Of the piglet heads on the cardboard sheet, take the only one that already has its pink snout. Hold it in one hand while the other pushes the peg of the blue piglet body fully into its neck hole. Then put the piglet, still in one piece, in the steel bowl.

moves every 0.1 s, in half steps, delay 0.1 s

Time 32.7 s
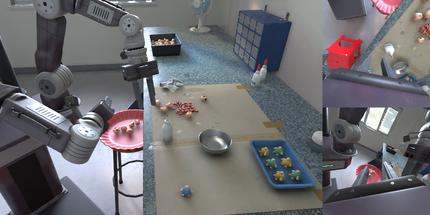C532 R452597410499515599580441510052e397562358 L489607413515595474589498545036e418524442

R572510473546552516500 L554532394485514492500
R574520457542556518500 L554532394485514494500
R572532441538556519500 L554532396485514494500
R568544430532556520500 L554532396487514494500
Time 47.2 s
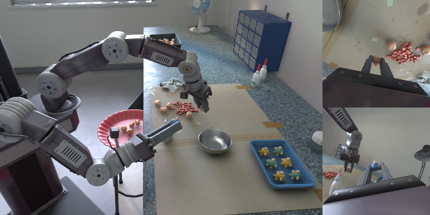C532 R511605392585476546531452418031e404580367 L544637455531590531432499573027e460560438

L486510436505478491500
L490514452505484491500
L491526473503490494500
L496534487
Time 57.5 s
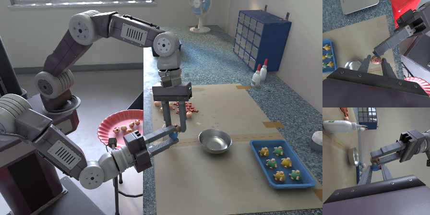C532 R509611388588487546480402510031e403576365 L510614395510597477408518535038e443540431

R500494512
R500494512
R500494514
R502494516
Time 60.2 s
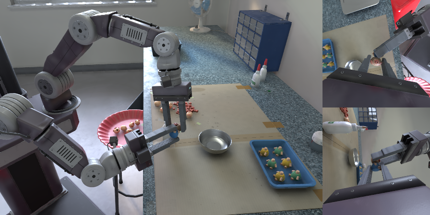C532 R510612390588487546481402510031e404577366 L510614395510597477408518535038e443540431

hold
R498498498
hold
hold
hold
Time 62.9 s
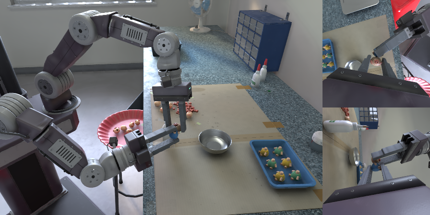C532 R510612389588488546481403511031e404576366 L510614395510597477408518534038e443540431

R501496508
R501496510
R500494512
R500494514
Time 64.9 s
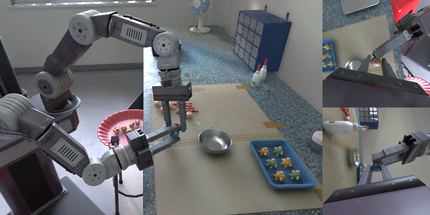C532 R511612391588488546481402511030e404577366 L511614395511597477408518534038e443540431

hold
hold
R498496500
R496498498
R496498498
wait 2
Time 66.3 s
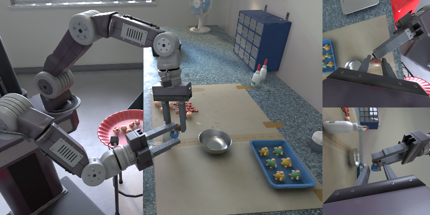C532 R511612390588489546481402511046e404577366 L510614395510597477408518535038e443540431

hold
hold
R494498499500500500506
R487500490
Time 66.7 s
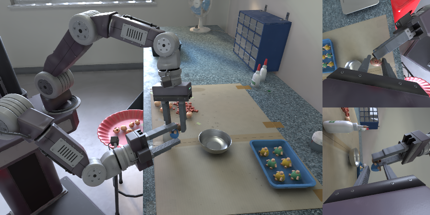C532 R510612390588489546481402511046e404577366 L510614395510597477408518534038e443540431

R479502477 L498498500
R468502464 L508502503501500496500
R459500456 L521506509503500492500
R452498451 L542514520506500489500
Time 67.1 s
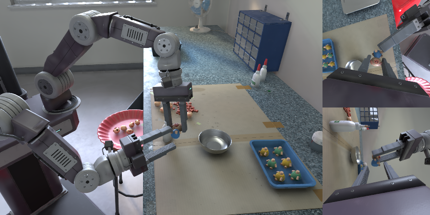C532 R506613385588489546481402511052e403575363 L512615396512597478408519535038e443540431

R450494453 L563522528508502483500
R460492463 L582530535511502477500
R475492477 L594534538513502476500
R487496490 L596532541513502476500
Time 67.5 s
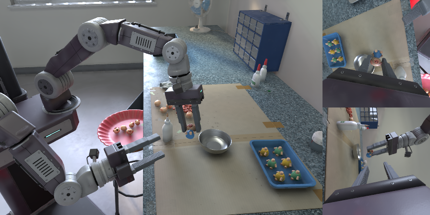C532 R497612376588489546482402511052e400570357 L526620402523596484411528537038e448545431

L590530538513502476500
L573524532511502479500
R498496500500500498500 L557516524508502483500
L538510517506500487500
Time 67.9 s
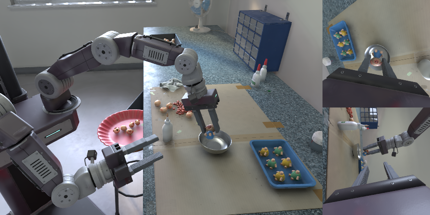C532 R497612375588489546481402511052e399569356 L544627410536593491417536542038e456556431

L523506511505500493500
R496498499 L507502505502500496500
hold
hold
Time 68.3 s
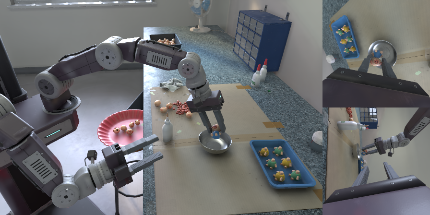C532 R497612375588488546481403511052e399570356 L548629412541591494419539543038e459560431

hold
hold
L498506500
L498518500
L498530500
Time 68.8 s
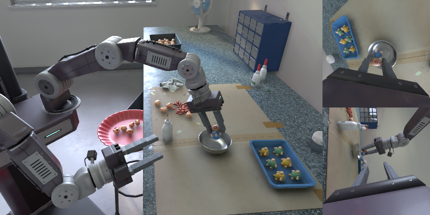C532 R496612375588488546481403511052e399570356 L549630411541591494419539543038e459560431

L498538500
L498542500
L498540500
L496530499
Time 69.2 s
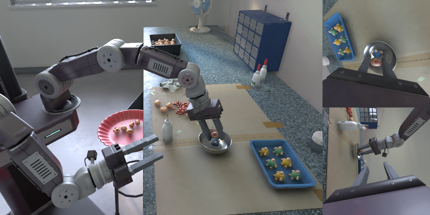C532 R496612375588488546481402511052e399570356 L549638411541591494419539543038e460562431

L496518499
L496508499
L498500500500502500510
L498500500500502500509
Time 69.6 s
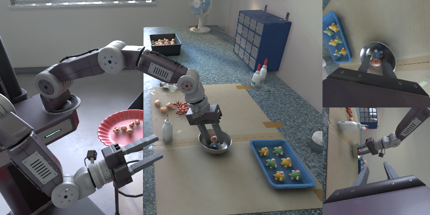C532 R496612375588488546481403511052e399570356 L549642411541591493419540543038e460564430

L498500500500500500500
hold
hold
hold
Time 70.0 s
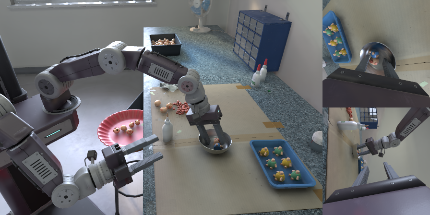C532 R496612375588488546481402511052e399570356 L549642411541591493419539543047e461564430

hold
L498496502
hold
hold
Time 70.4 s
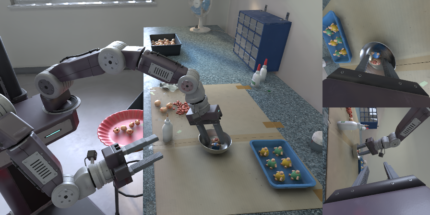C532 R496612375588488546481403511052e399570356 L549642412541591493419539543047e461564430

hold
L496486499
L496472499
L496452499
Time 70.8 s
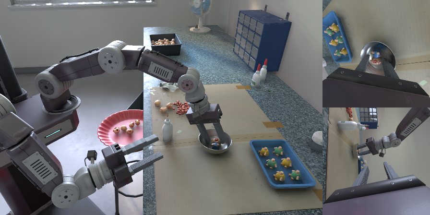C532 R497612375588488546481402511052e399570356 L549641412541591493419539543047e460564431

L496436499
L490424501
L484418502500500500513
L479412503
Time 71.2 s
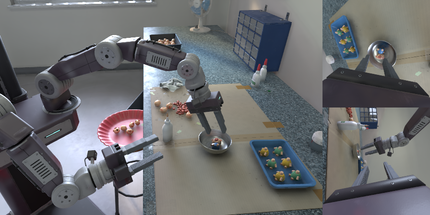C532 R497612375588488546481403511052e399570356 L548627412541591493419540543047e458559431

L477412503
L477422503
L479438503
L486458502
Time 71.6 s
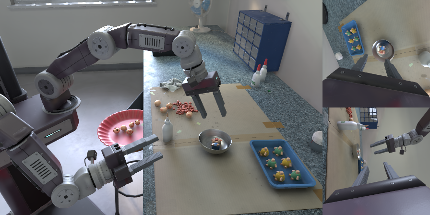C532 R496612375588488546481403511052e399570356 L544610412541591493419540543060e454552432

L492474501
hold
L496496499
hold
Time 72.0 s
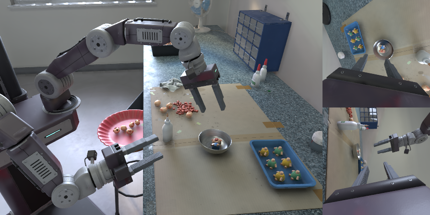C532 R496612375588488546481403511052e399570356 L543606412541591493419539543060e453550432

hold
hold
hold
hold
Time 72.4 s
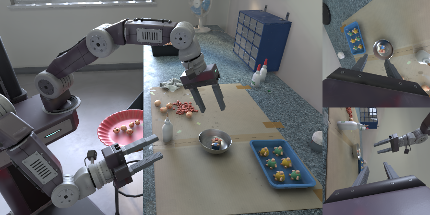C532 R496612375588488546481403511052e399570356 L543606412541591493419539543060e453550432

hold
hold
hold
hold
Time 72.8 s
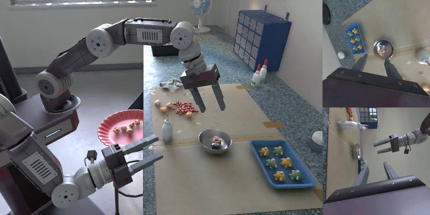C532 R496612375588488546481403511052e399570356 L543606412541591493419539543060e453550432

done
